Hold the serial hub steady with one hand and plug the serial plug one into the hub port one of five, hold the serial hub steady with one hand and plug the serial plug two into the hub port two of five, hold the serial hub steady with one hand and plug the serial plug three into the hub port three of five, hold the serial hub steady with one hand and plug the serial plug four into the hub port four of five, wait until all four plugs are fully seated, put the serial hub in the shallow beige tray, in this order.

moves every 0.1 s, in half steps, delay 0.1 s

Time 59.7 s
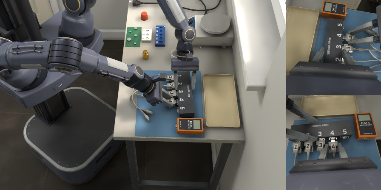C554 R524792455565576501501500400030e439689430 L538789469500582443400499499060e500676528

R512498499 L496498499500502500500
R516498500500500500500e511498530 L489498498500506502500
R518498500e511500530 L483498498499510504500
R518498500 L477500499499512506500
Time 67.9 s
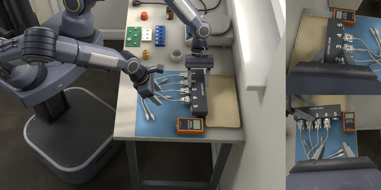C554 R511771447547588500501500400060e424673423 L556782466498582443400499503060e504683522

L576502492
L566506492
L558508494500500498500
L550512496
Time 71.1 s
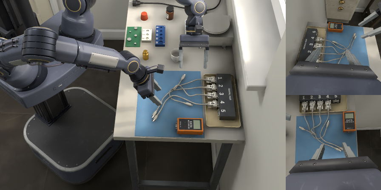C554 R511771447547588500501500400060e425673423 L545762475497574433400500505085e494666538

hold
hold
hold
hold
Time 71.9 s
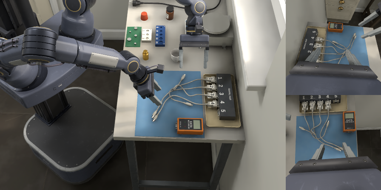C554 R511771447547588500501500400060e425673423 L545763475497574433400500505085e494666538

hold
hold
hold
hold
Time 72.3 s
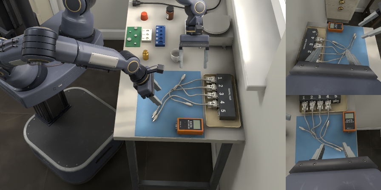C554 R511771447547588500501500400060e425673423 L545763475497574433400500505085e494666538

done
